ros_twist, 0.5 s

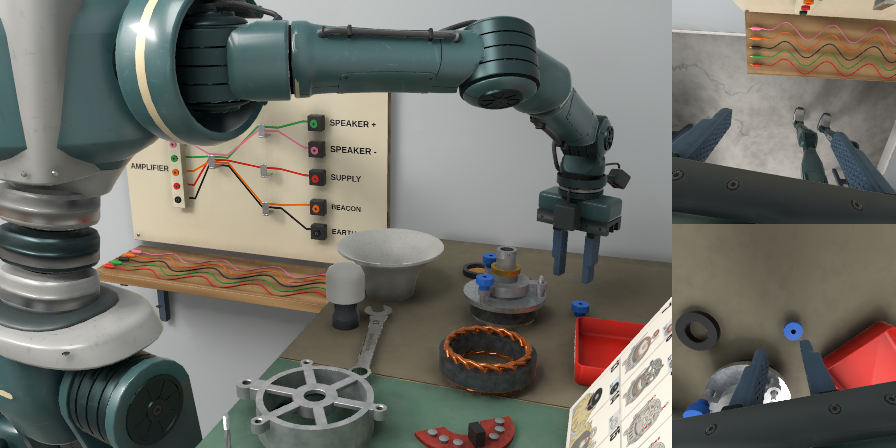R 502 -530 72, 1 -1 -100, -26 -97 0, 35. L 442 372 251, 0 0 -100, 0 -100 0, 110. Base. Camera -543 -737 481, 81 49 -31, 51 -86 -2

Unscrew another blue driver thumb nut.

right_twist: {linear: {x: -0.021, y: 0.159, z: 0.129}, angular: {x: 0.01, y: -0.02, z: -1.87}}
right_gripper: {position: 0.035}
left_twist: {linear: {x: 0.000, y: 0.000, z: 0.000}, angular: {x: 0.00, y: 0.00, z: 0.00}}
left_gripper: {position: 0.110}
cmd_vel: {linear: {x: 0.000, y: 0.000}, angular: {z: 0.000}}
